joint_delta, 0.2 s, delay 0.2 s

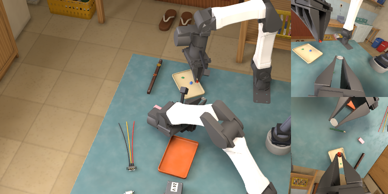R joints 19 1 95 77 87 84, 327 -154 164, 11 8 -99, 90 42 13, 12. L joints 33 39 86 64 16 82, 301 -68 141, -56 -78 -27, -81 58 2, 19. Camera 296 1123 1530, 12 -64 -76, -99 -14 -4

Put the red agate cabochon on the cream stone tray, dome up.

R340548584410505571499 L500500500500500500498
